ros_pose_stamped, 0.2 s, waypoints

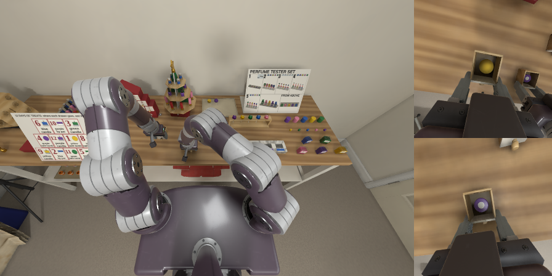R 427 100 28, 26 0 -97, 1 -100 0, 52. L 456 268 120, 25 -1 -97, -1 -100 1, 52. Base. Head 0 57. Camera 13 2 788, 54 0 -84, 0 -100 0
right_pose: {position: {x: 0.4270, y: 0.1003, z: 0.0281}, orientation: {x: 0.991, y: 0.005, z: 0.132, w: 0.000}}
right_gripper: {position: 0.0518}
left_pose: {position: {x: 0.4558, y: 0.2683, z: 0.1203}, orientation: {x: 0.992, y: -0.003, z: 0.127, w: 0.005}}
left_gripper: {position: 0.0517}
base: {forward: 0.0000, left: 0.0000, turn_left: 0.000}
head: {pan: -0.001, tilt: 0.994}

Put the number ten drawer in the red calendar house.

right_pose: {position: {x: 0.4262, y: 0.1003, z: 0.0510}, orientation: {x: 0.991, y: 0.001, z: 0.131, w: -0.003}}
right_gripper: {position: 0.0418}
left_pose: {position: {x: 0.4561, y: 0.2684, z: 0.1470}, orientation: {x: 0.992, y: -0.003, z: 0.127, w: 0.005}}
left_gripper: {position: 0.0417}
base: {forward: -0.0002, left: 0.0000, turn_left: 0.000}
